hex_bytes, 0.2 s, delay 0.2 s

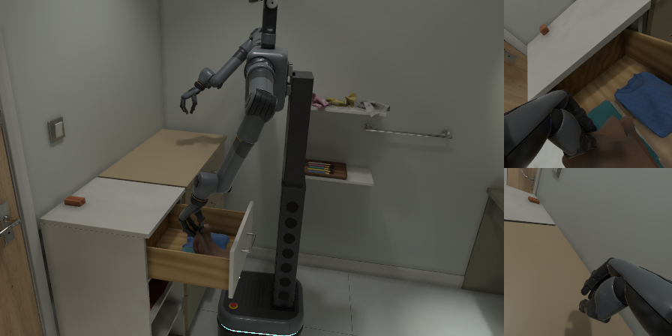R -324 566 2160, 0 100 -1, -97 -1 -26, 8, tips 17 35 123, 25 59 124, 6 59 124, -14 59 120. L -176 816 1319, 31 95 -5, 94 -31 -16, 3, tips 12 -29 124, 23 -47 124, 6 -51 126, -13 -48 121. Base. Camera 1735, 2 38 92, 100 -5 0

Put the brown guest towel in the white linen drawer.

800800800800800800EAE8008008008008008008008008008008008008057528777F0804804FF7800800800800800800800800800800800800800800800
